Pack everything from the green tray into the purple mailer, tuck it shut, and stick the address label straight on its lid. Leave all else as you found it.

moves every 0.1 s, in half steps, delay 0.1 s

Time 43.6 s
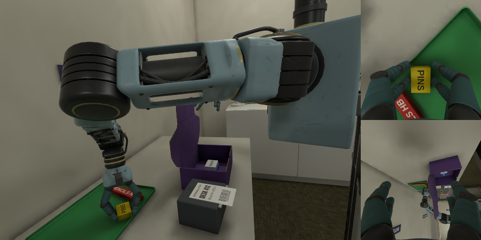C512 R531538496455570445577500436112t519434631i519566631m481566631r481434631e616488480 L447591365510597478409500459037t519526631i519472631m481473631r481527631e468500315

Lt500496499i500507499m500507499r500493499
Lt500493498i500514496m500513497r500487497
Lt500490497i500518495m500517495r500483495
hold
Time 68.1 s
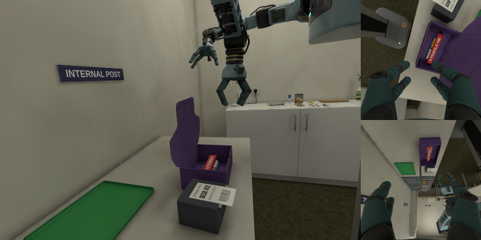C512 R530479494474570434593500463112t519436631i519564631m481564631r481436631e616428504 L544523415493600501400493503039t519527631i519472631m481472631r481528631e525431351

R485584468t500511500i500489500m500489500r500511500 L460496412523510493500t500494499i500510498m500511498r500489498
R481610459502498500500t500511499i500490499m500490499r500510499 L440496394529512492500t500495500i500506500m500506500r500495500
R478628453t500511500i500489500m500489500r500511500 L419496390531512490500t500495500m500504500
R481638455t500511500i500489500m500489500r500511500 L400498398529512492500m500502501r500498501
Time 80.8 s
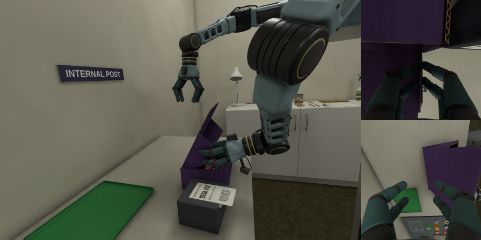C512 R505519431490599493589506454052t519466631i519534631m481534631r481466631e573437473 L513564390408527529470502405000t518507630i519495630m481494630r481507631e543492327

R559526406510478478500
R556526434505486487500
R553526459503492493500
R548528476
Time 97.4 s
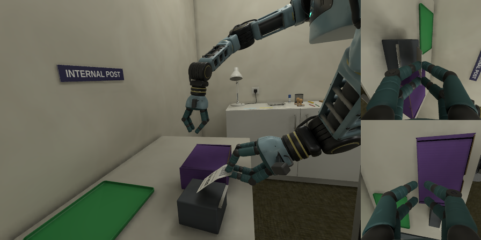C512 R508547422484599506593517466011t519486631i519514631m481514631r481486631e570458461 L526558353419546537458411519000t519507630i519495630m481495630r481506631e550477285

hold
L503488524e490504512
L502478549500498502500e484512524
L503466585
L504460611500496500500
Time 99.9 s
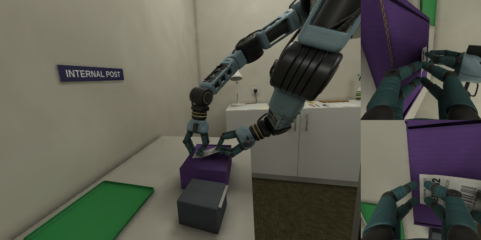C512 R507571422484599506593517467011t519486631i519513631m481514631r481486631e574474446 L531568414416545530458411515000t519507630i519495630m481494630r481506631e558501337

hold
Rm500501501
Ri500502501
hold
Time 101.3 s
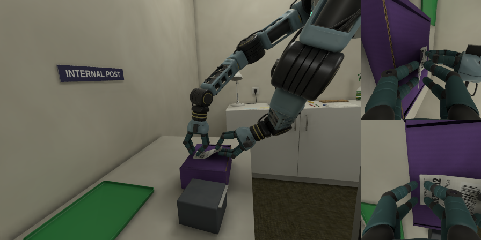C512 R507571422484599505593517467011t519486631i519513631m481513631r481486631e574475446 L531568414416545530458411515007t519512630i519489631m481488631r481512631e558501337

L505498497
L507496496
L507496496m500501499
R502508500 L508496498
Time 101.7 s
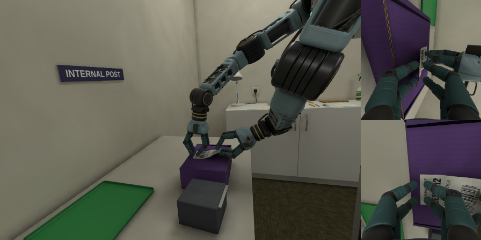C512 R507571422484599505593517467011t519486631i519513631m481514631r481486631e574475446 L531568414416545530458411515006t519511630i519489631m481487631r481512631e558501337

L510496498
Ri500505501 L510496498m500503498
L510496498m500504498
Ri500506501 Lm500505498
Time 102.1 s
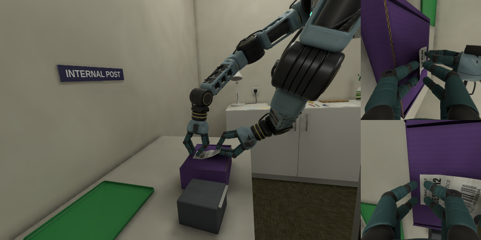C512 R507571422484599505593517467011t519486631i519513631m481514631r481486631e574475446 L532567413416545529458411515006t519511630i519489631m481486631r481512631e558501336

L510496498
Ri500505502m500503502 Lm500505498
Lm500505497
Lm500505497
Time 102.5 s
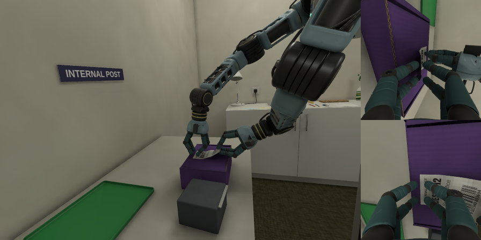C512 R507571422484599505593517467012t519486631i519514631m481514631r481486631e574475446 L533567413416545529458411515006t519511630i519489631m481488631r481512631e558502336

Lt500501500i500498500m500499500r500502500
Rm500504501 Lt500502500m500496501
Lt500502501i500498500m500495502
Lt500502501i500498500
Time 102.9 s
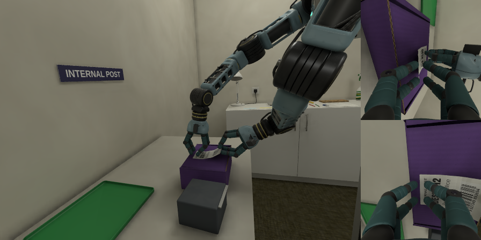C512 R507571422484599505593517467011t519486631i519514631m481513631r481486631e574475446 L533567413416545530458411515008t519512630i519488631m481490630r481513631e558502336

hold
hold
L498500500
L498502498
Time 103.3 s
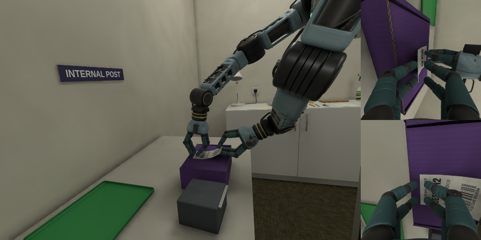C512 R507571422484599506593517467012t519486631i519514631m481514631r481486631e574475446 L533567413416545530458411515011t519514631i519486631m481487631r481514631e558501336

Rm500504502 Lm500499500
hold
L500500500
hold
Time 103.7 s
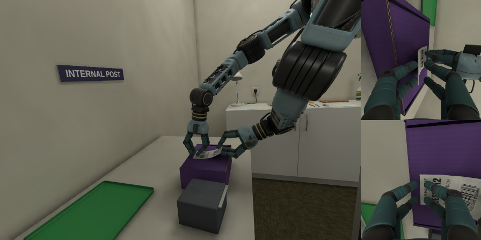C512 R507571422484599506593517467012t519486631i519514631m481514631r481486631e574475446 L533567413416545530458411515012t519514631i519486631m481486631r481514631e558501336

Rm500505502
L504500499
L521498492
L542498485
L559502478
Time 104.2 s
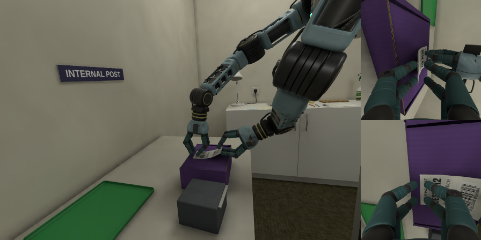C512 R507571422484599506593517467012t519486631i519514631m481514631r481486631e574475446 L534567412416545530458411515012t519514631i519486631m481486631r481514631e558502335

L567512476
L559534480
L546552485
R510508498 L529564490
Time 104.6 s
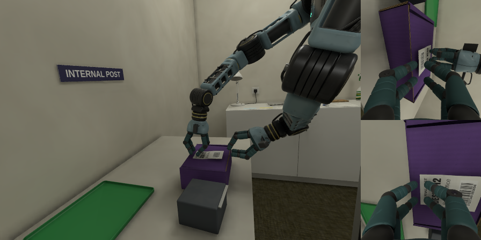C512 R507571422484599506593517467012t519486631i519514631m481514631r481486631e574475446 L543569409416545530458411515012t519514631i519486631m481486631r481514631e562504334

R517508494 L515566495
R525508491e499492516 L498552500
R529506490i500507503m500507502 L489534504
R533506489m500509503 L489518504
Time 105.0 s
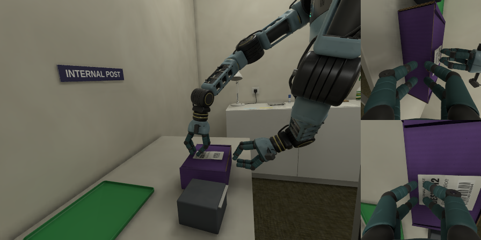C512 R509572421484598506593517467009t519486631i519511630m481511630r481486631e573473449 L546580408416545530458411515012t519514631i519486631m481486631r481514631e569505339

R533506489i500509503
R533506491m500510503
R531506490i500510503
R531506492i500511503m500511503
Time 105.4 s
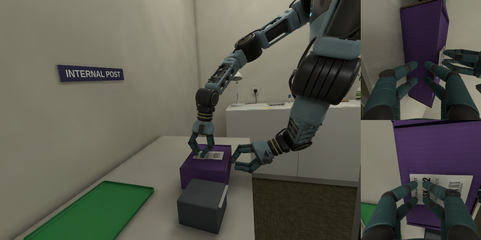C512 R513572420483598506593518467009t519486631i519511631m481512631r481486631e573472452 L545581409416545530458411515012t519514631i519486631m481486631r481514631e570505340

R533508489
R534508489i500512503
R534508489m500512503
R533508491i500512503
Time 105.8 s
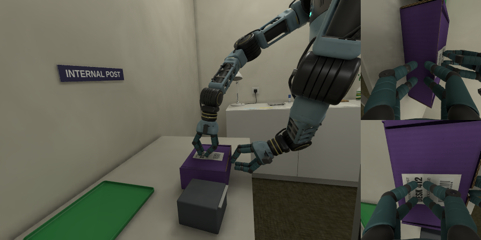C512 R517572418483598506593518467010t519486631i519513631m481513631r481486631e574471454 L545581409416545530458411515012t519514631i519486631m481486631r481514631e570505340

R531508492m500511503
R531508492i500511503
R531508492
R531508490
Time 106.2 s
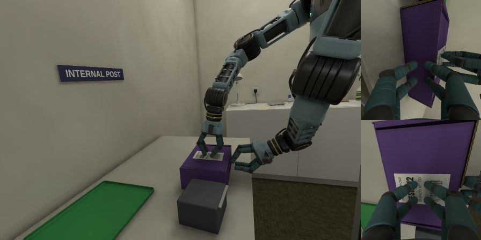C512 R521572417483598506593518467011t519486631i519514631m481514631r481486631e574471456 L545581409416545530458411515012t519514631i519486631m481486631r481514631e570505340

R531508490
R531510490
R531510490
R525508493
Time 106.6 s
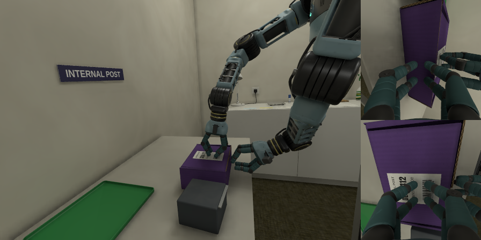C512 R525572416483598506593518467012t519486631i519514631m481514631r481486631e574471458 L545581409416545530458411515012t519514631i519486631m481486631r481514631e570505340

Ri500511503
hold
hold
hold
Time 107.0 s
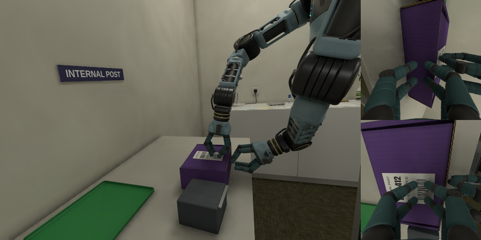C512 R527572415483598506593517467012t519486631i519514631m481514631r481486631e574471458 L545581409416545530458411515012t519514631i519486631m481486631r481514631e570505340

R506486501e495486505 L517488493t500512500i500488500m500488500r500512500
R509462502t500494500i500517503m500516502r500494500 L534474485502498498500t500514500i500486500m500486500r500514500e488500480
R514432518t500486500i500526500m500525500r500486500 L545458469
R521412534i500511498m500511498 L544446454t500506500i500493500
R534406558i500501498m500502498 L528440435
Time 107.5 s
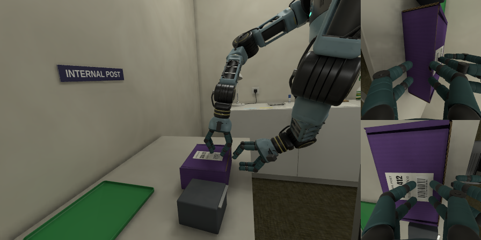C512 R528568415484598506593517467031t519481631i519528634m481528633r481482631e574467461 L548578407416546530456411515035t519526631i519475631m481475631r481525631e568505337

R546406578i500494499m500495499 L509438423
R553408589i500494499m500495499 L495438413500500502500
R556410593e555420599 L488440411
R549420582e556430583 L488446419
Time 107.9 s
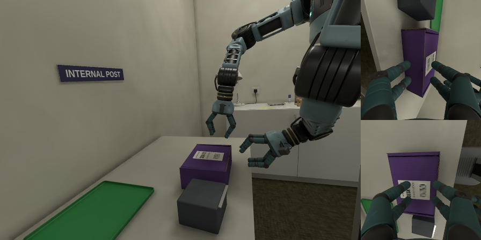C512 R534553426483598506593518467041t519472631i519530632m481530631r481472631e578456476 L551568396417547530456412515039t519528631i519472631m481472631r481528631e562504324

R542434567m500499500 L488454431
R529458543 L493470455
L495484476
hold
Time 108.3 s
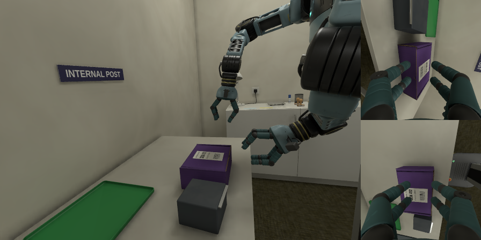C512 R541541439483598506593518467040t519472631i519528631m481528631r481472631e587445489 L549560384417546530456411515039t519528631i519472631m481472631r481528631e557499312

hold
hold
R502498500
hold
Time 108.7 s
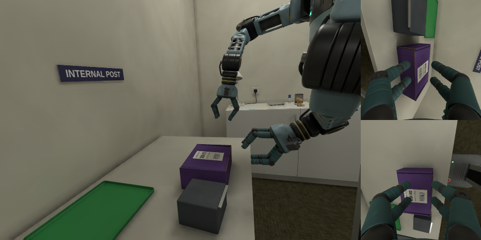C512 R541541439484599506593517467040t519472631i519528631m481528631r481472631e587445489 L549560383416546530456411514039t519528631i519472631m481472631r481528631e557499312

hold
hold
hold
hold
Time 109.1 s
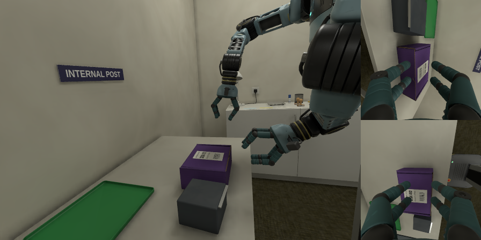C512 R542540439484599506593517467040t519472631i519528631m481528631r481472631e587445489 L549560383416546530457411514039t519528631i519472631m481472631r481528631e557499312

hold
hold
hold
hold
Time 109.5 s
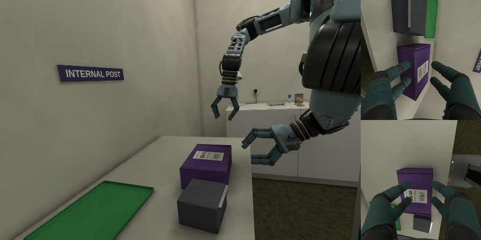C512 R542541439484599506593517467040t519472631i519528631m481528631r481472631e587445489 L549560383416546530457411514039t519528631i519472631m481472631r481528631e557499312

done
